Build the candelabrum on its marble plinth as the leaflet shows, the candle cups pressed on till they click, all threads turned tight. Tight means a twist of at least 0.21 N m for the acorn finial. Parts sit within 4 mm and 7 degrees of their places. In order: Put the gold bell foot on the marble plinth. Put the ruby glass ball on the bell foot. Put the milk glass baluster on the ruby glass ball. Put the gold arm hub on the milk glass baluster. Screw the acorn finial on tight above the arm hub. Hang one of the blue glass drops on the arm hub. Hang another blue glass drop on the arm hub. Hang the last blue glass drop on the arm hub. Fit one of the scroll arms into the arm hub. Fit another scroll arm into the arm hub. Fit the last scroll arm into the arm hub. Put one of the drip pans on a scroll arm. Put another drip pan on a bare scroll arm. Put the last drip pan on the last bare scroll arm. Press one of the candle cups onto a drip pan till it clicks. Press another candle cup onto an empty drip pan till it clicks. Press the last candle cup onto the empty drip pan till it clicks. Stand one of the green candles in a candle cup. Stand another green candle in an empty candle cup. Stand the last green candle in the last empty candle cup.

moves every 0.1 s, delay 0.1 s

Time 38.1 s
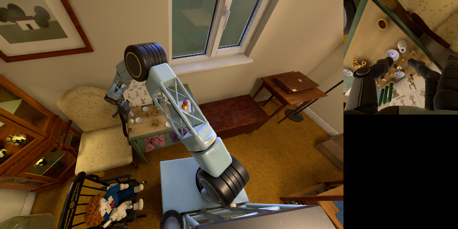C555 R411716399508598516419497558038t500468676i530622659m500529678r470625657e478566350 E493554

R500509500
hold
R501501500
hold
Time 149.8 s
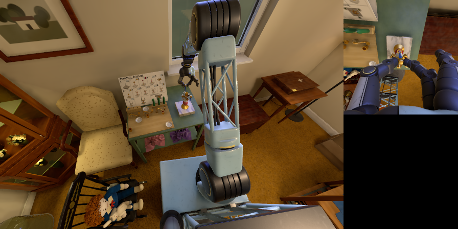C555 R531675449503600501596496527009t500482675i530596676m500515677r470594677e531539353 E493554

R498506500
R499505499
R500504499
R500503500
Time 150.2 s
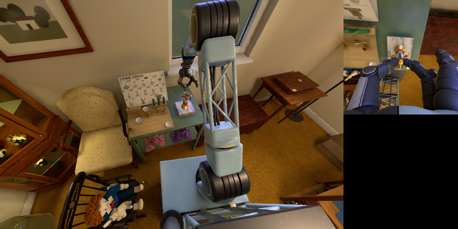C555 R531677448503600501596497527009t500482675i530596676m500515677r470594677e531540354 E493554

R500504500
R500506500
R500509500
R500511500
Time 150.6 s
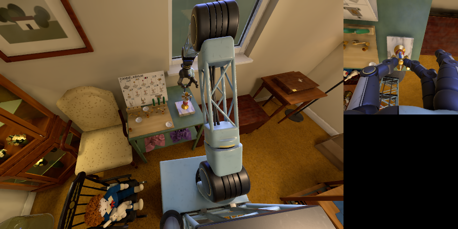C555 R531678448503600501596497527009t500482675i530596676m500515677r470594677e531541354 E493554

R500508500
hold
hold
R500510500
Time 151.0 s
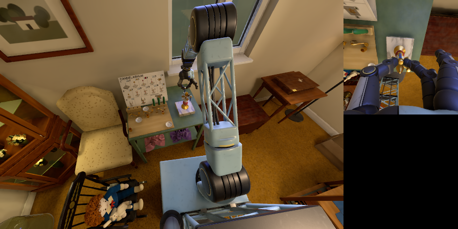C555 R531681448503600501596497527009t500482675i530596676m500515677r470594677e531542356 E493554

R500521500
R500526500
R500521500
R500516499
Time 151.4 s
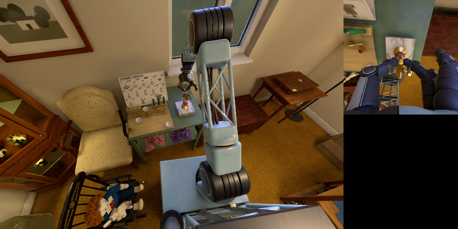C555 R531688448503600501596497527009t500482675i530596676m500515677r470594677e531545358 E493554

R500512500
R500507500
hold
hold
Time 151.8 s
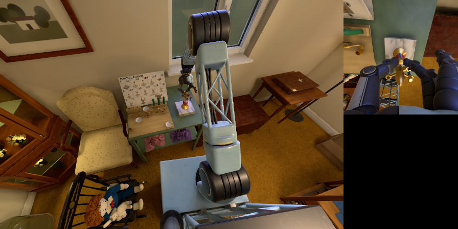C555 R531693449502600501596497527009t500483675i530596676m500515677r470594677e530547361 E493554

Rt500508497m500487495
Rt500499500m500499500
Rm500501500
Rt500499500
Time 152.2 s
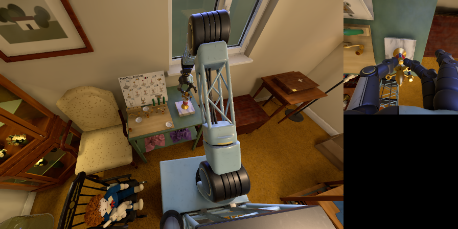C555 R531693449503600501596497527011t500481675i530596676m500516677r470594677e530547361 E493554

hold
Rt500499500m500501500
Rt500497500m500502500
Rt500497500m500503500
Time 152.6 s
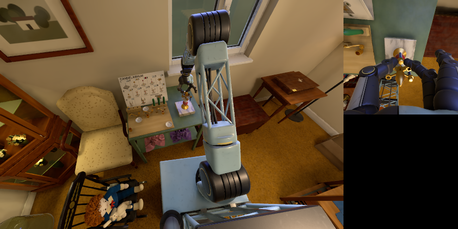C555 R531693449502600501596497527014t500480676i530596676m500517677r470594677e530547361 E493554

Rt500497500
Rt500499500
hold
Ri500504498r500504498
Ri500516491r500516491
Rt500499500i500520488r500517491
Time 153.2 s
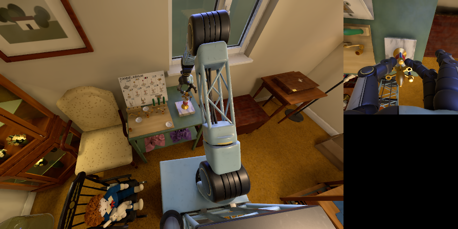C555 R531693448502600501596497527019t500478676i530598675m500520677r470596676e530548361 E493554

Ri500520487m500501500r500516490
Ri500514490r500515489
R500498500t500498500i500509492m500503501r500513490
R500487500t500496500m500504501r500510492
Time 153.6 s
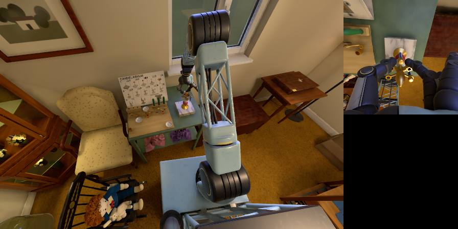C555 R531693448502600501596497527020t500477676i530621661m500521677r470617663e530548361 E493554

R496474500i500504496
R478467497i500505496
R458470493m500501500r500501499
R440482490i500505496
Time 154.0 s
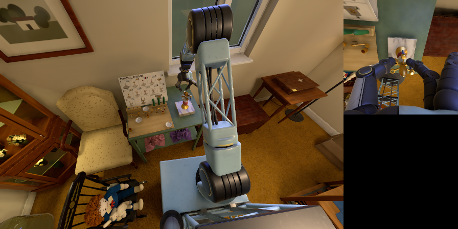C555 R525684448502600501596498527027t500473676i530622660m500524678r470624657e529544357 E493554

R434493490i500502498
R431503489
R431508490i500501499
R431511489e468511498
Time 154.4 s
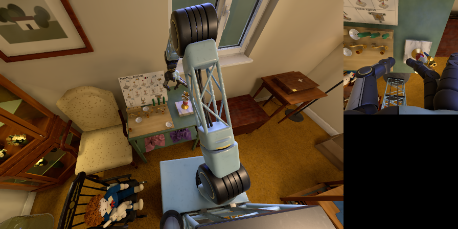C555 R499681444503600501596497527028t500473676i530623659m500524678r470624657e517542352 E493554

R432512489i500503497e468513498
R432514489500500500500e467515498
R432516488
R432516489
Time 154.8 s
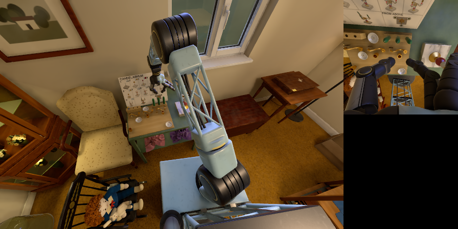C555 R471686439503600501596497527028t500473676i530623659m500524678r470624657e503548351 E493554

R433517489
R433517489
R433518489
R433519490
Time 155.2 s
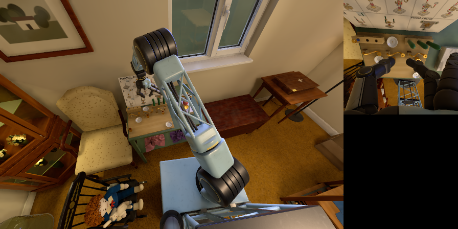C555 R444693435503600501596497527028t500473676i530622659m500524678r470624657e488557350 E493554

R434521490
R435523489
R436525489
R442527491
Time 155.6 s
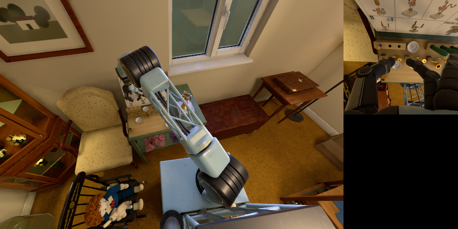C555 R418702431503600501596497527028t500473676i530622659m500524678r470624657e474570349 E493554

R451529493
R469526495
R485520497
R496511500
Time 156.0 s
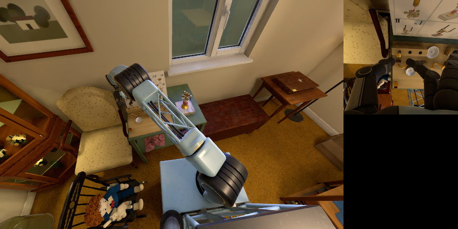C555 R401713428504600501596496527028t500473676i530622659m500524678r470624657e463587349 E493554

R500506501
hold
R501501500
hold
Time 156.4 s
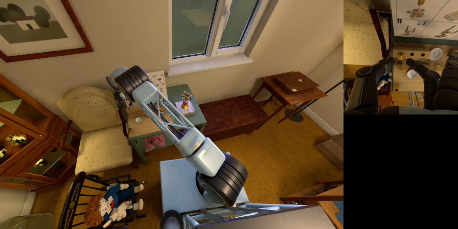C555 R400715428503600501596497527028t500473676i530622659m500524678r470624657e462589349 E493554

hold
hold
R501507499
R501515499t500501500i500502498m500498500
R501519499t500505500m500495500
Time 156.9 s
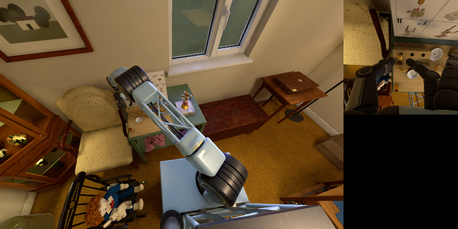C555 R400717428503600501596497527028t500473676i530622659m500524678r470624657e462589350 E493554

R500515500m500495500
R501508500i500503497m500495500
Rt500505500m500496500
R500500500t500503499i500503497m500494498r500499501
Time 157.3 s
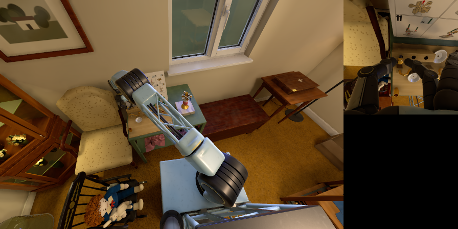C555 R400722428503600501596497527018t500478676i530621660m500519678r470624657e461593350 E493554

Rt500501500m500498500r500501500
Rt500503500m500496500
Rt500503499m500495498r500499501
Rt500508497i500500499m500487495r500495504
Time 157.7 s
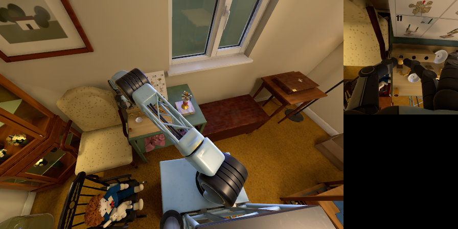C555 R400722428503600501596497527013t500480676i530620661m500516678r470625657e461593350 E493554

Rt500508497i500495504m500487494r500492507
Rt500509497i500493505m500486495r500491507
Rt500509497i500494504r500493505
Ri500496502m500486495r500494504
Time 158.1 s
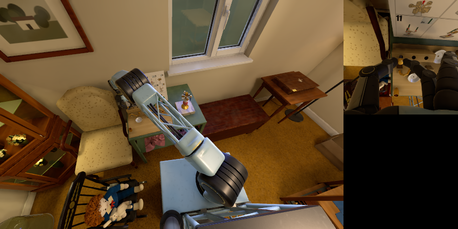C555 R400722428503600501596497527010t500481675i530611668m500514677r470614666e461593350 E493554

Rt500510497m500485494r500493505
Ri500502498m500484493r500492505
R500495500t500510496r500494504
R500488500m500483493r500498501
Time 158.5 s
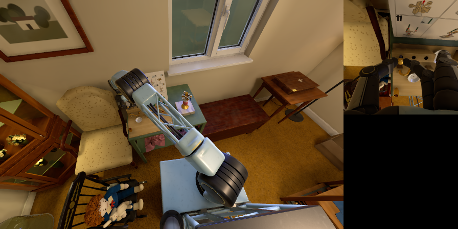C555 R400722428503600501596497527010t500482675i530603673m500515678r470606672e461593350 E493554

R500480500t500511495i500505497m500483492r500498501
R501476500m500482492
R504472500m500481492r500498501
R509468500500501500500t500511496r500498501
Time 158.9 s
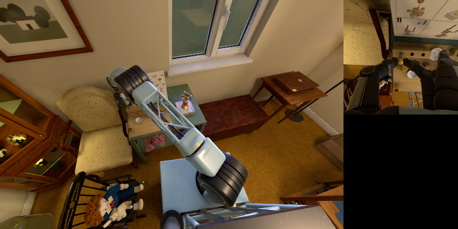C555 R400714428503600501596497527009t500482675i530606672m500515678r470603673e462589349 E493554

R523465501500503500500t500512495m500481491r500498501e516466497
R540465501500505499500m500480491r500498501e524458497
R554467502499508499500t500513495m500479490r500498501e528455496
R558471501499510500500t500514494m500477489r500498501
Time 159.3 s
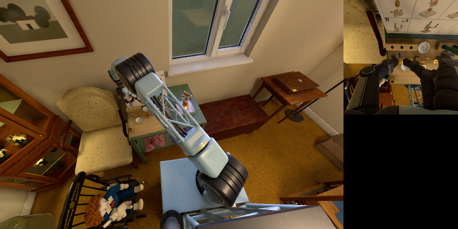C555 R411701428503600502597497523009t500482675i530607671m500514678r470601674e468575347 E493554

R560474501499513500500t500515494m500476488
R561477501499514499500r500498501
R562478502499514499500
R561479501499514499500
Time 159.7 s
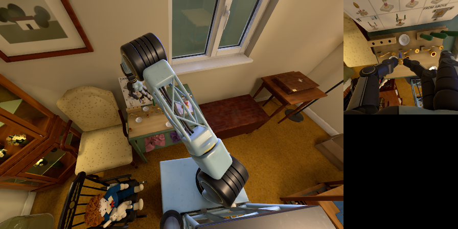C555 R435691428503600500600497505009t500482675i530607671m500514677r470599675e479558345 E493554

R561480502499514499500
R561480501499514499500
R562481502499514500500
R562482501499514500500
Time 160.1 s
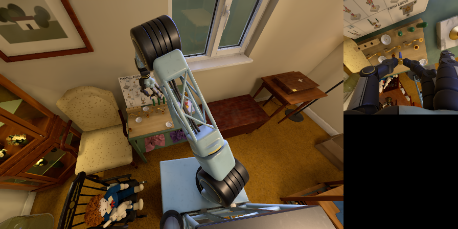C555 R460683429503600499599497485009t500482675i530607671m500514677r470599675e490547342 E493554

R563482502499514499500
R561483501499514499500
R562484502499514499500
R563485501499514500500e528485498
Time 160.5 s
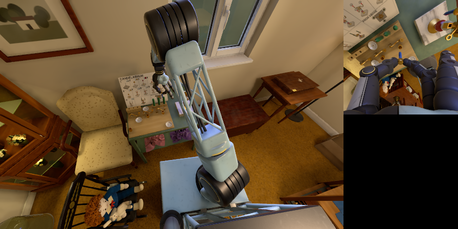C555 R485676429502600498594498466009t500482675i530607671m500514677r470599675e501538340 E493554

R564485502500513500500e529486498
R564488501500511500500
R561492501499509499500
R557498502499506499500
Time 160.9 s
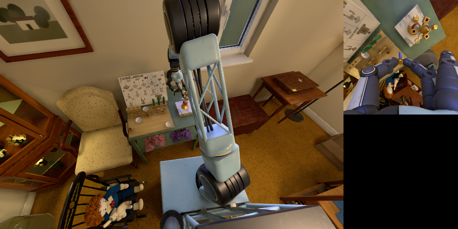C555 R510671430501600498587498451009t500482675i530607671m500514677r470599675e513533339 E493554

R544505501
R527511500500501500500
R511512500
R502508500
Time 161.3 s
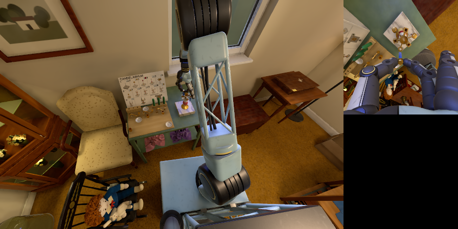C555 R526673430501600497585498447009t500482675i530607671m500514677r470599675e519532341 E493554

R500503500
R500501500
hold
hold
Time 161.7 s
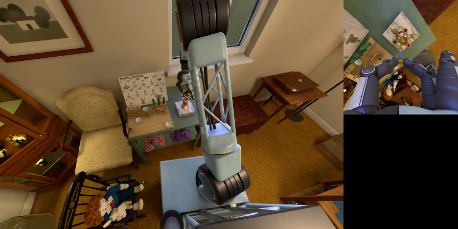C555 R526675430501600497585497447009t500482675i530607671m500514677r470599675e519533342 E493554

hold
hold
R500502500
R500505501
R500506501
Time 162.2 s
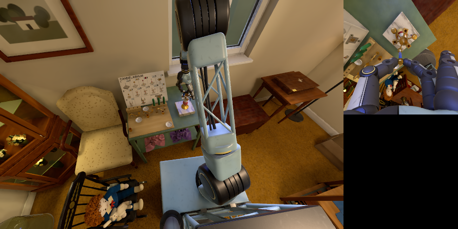C555 R526675430502600497585497447009t500482675i530607671m500514677r470599675e519533342 E493554

R501506501
R500504500
R500504499
R500504499
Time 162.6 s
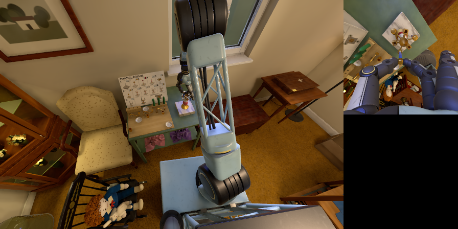C555 R526677431502600497585497447009t500482675i530607671m500514677r470599675e519534344 E493554

R500506500
R500509500
R500511500
R500508500
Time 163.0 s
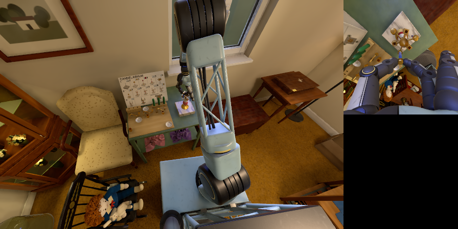C555 R526680431502600497585497447009t500482675i530607671m500514677r470599675e519535345 E493554

hold
hold
hold
R500510500
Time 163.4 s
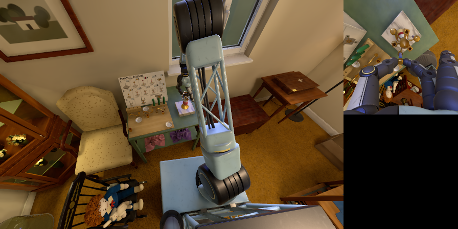C555 R526682431501600497585497447009t500482675i530607671m500514677r470599675e518536346 E493554

R500521500
R501526500
R501521500
R501516499
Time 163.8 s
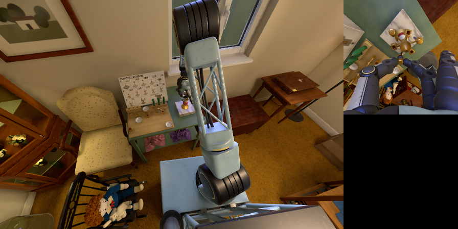C555 R526689430502600497585497447009t500482675i530607671m500514677r470599675e518539349 E493555

R500512500
hold
R500502500
hold
